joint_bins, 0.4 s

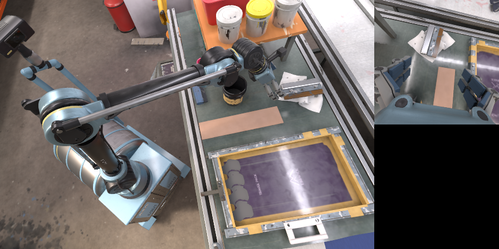R joints -64 13 105 -14 59 26, 644 670 170, 40 38 -83, 67 -74 -1, 120. Camera 723 134 893, -35 25 -90, 80 58 -15

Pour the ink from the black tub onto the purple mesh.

119 82 127 112 104 137 254
